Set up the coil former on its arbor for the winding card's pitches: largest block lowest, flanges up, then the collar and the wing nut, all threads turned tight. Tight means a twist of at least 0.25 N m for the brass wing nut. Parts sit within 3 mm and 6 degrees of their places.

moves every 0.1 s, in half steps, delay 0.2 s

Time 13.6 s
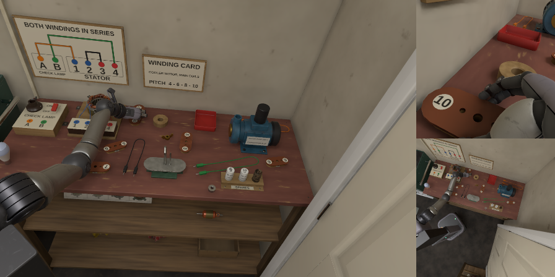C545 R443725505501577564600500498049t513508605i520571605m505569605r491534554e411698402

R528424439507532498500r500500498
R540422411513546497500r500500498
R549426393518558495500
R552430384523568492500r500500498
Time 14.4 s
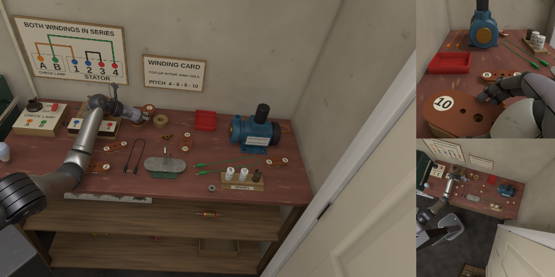C545 R454706484532567567590500457047t513508605i520567605m504569606r491534550e405706396

R554434389497582503500e477452543
R554434389490582512500e470432556
R557438387488580520500e475416559
R560442382490576522500e484412556
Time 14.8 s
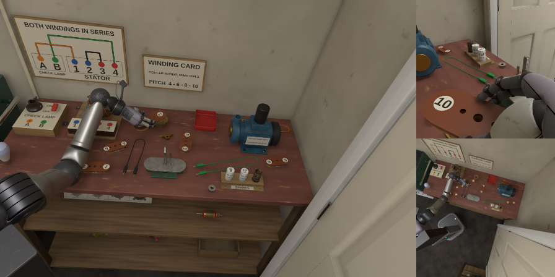C545 R465694463563563545558501419047t513508605i521567605m504569605r491536548e403704398

R563450379492570521500e495416546
R561466380496560515500e496428536
R556484391497550512500e495442526
R542506416498536506500e496466513
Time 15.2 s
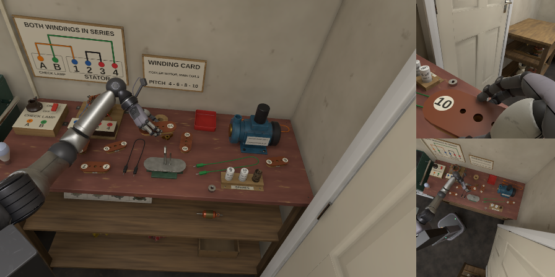C545 R475686443567573514520501402047t513508605i521567605m504569605r491536547e399691407

R528520444498524501500
R515520469t500522497i498492500
R506512485
hold
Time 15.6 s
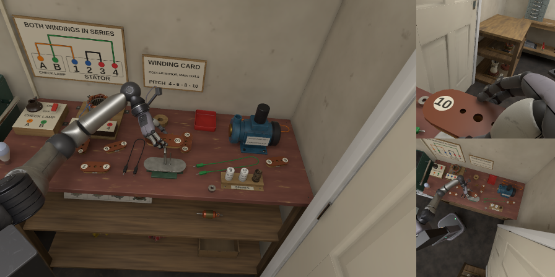C545 R482687430566575500500500400047t513508605i521567605m504569605r491536547e399684410

hold
hold
hold
R497500497499498496500
R495504496498496493500
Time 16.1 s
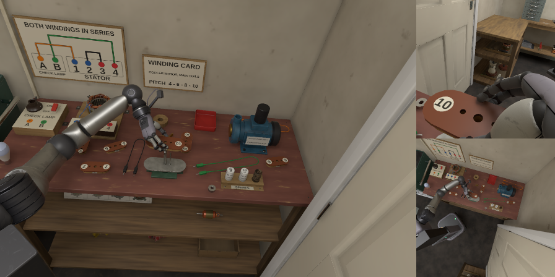C545 R482688429566575499499500400047t512508605i520567606m504569606r491536547e399685409

R495506496
R496506499497498495500
R498506499
R500506500
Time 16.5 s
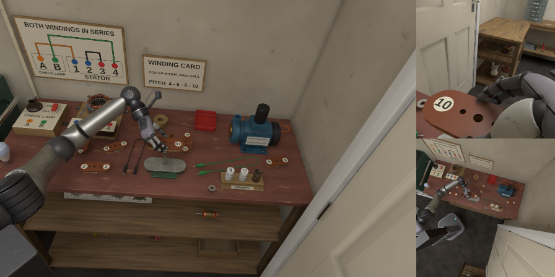C545 R482689428568573499500499400047t512508605i520567606m504569606r491536547e398687409

R499506498500500500500
R499506498
R499508498
R499510498
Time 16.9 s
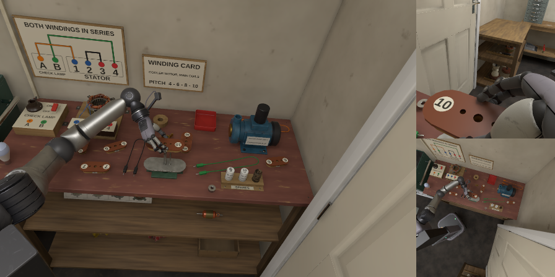C545 R482690429569573499500498400047t512508605i520567606m504569605r491536547e397688408

R499514498
R499514498
R499514498
R497512497503500497500
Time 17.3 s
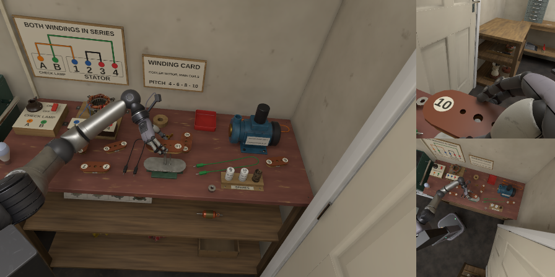C545 R482693429569573499500498400047t512508605i520567606m504569605r491536547e397688408

R495510496505500495500
R493510494506500493500
R493510494506500493500
R493512494
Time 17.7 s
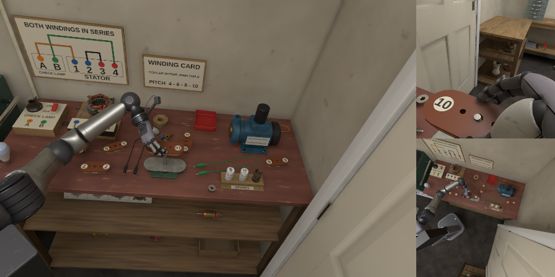C545 R482695428570572500500500400047t512508605i520567606m504569605r491536547e396690407

R493514494503500497500
R493514496
R495512496
R495508496t499523496i497492499m502488497r500501500
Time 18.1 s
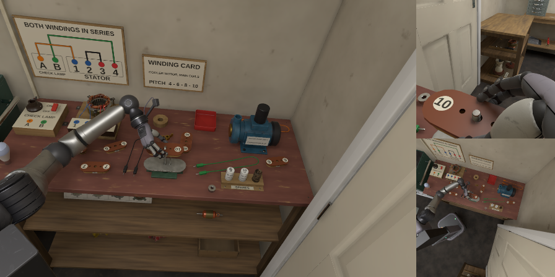C545 R482697428572570502501502400047t513508605i520567606m504569605r491536547e395692406

hold
hold
hold
R497512497499500504500
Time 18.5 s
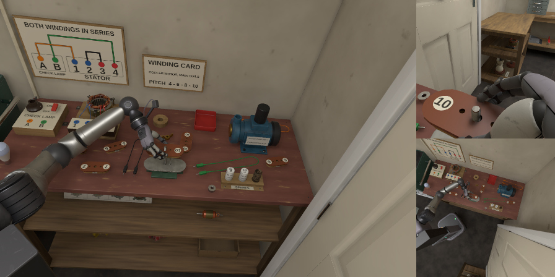C545 R482698428572569502501502400047t513508605i520567606m505569606r491536547e394692406

R497526497496500505500
R498542499494502507500
R499552502494502507500
R500556500494500507500
R500556500496500505500
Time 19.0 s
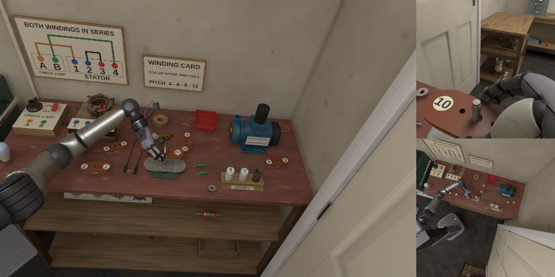C545 R482702428571571501501501400047t513508605i520567606m505569606r491537547e395693405

R498548499
R498538499
R498526499
R498516499
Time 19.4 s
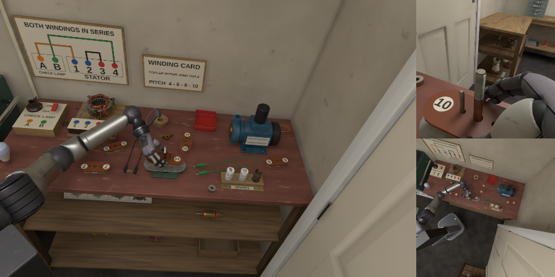C545 R482711428569573499500498400047t512509605i520567606m505569606r491537547e396695404

R498508499
hold
hold
hold
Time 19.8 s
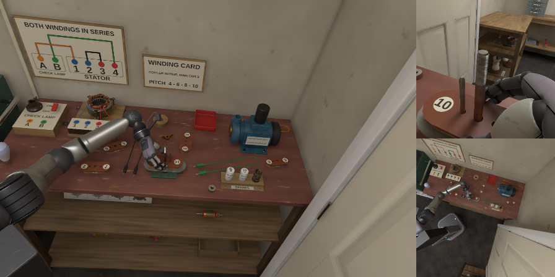C545 R482715429569573499500498400047t512509605i520567606m505569606r491537547e396696404

Rt500511499i499496499m501493498
Rt499500500i500499500m500499500
Rt500498500i500502500m500501500
R499498498t500497500i500503500m500503500
Rt500497500i499505500m500504500
Rt500493500i499511500m501507499r500499502
R499500498t501492500i499515500m501510499r500499504
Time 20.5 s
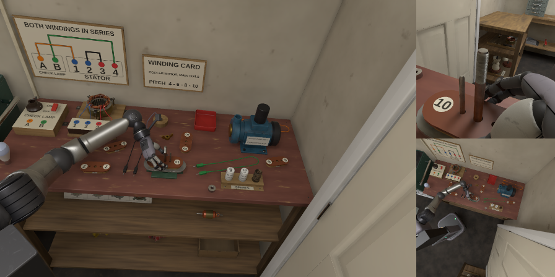C545 R482715429569573499500498400052t512506605i521568605m504572606r491537547e396696404

Rm501507499r500499504
Rt501497500i500504500m500503500r501498506
Ri500499500r500499505
Ri500497500r500500505
